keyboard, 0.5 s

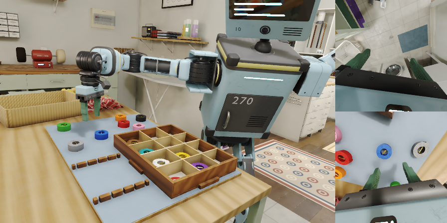R -276 293 842, 1 100 0, -32 0 -95, 62. L 779 55 720, 0 100 0, 100 0 8, 110. Base. Camera 1278, 2 29 96, 100 -8 0

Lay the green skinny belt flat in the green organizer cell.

R> a118 f20 w51 e4
